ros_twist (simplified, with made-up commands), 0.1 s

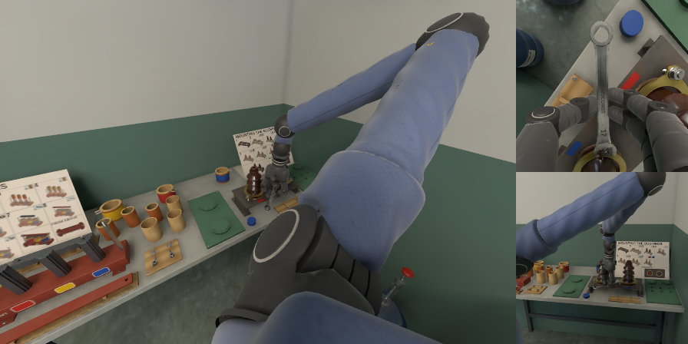R 271 -741 88, 11 0 -99, 99 -1 11, 11, tips 0 -16 176, 15 16 177, -15 19 177. Base. Head -68 32. Camera 84 -92 643, 32 -78 -53, -93 -38 0

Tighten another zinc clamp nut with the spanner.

twist: {linear: {x: 0.011, y: -0.001, z: 0.000}, angular: {x: 0.02, y: -0.03, z: -0.07}}
gripper: {position: 0.000}
thumb: {thumb_x: 0.000, thumb_y: 0.000, thumb_z: 0.000}
index: {index_x: 0.000, index_y: 0.000, index_z: 0.000}
middle: {middle_x: 0.000, middle_y: 0.000, middle_z: 0.000}
cmd_vel: {linear: {x: 0.000, y: 0.000}, angular: {z: 0.00}}
head: {pan: 0.00, tilt: 0.00}
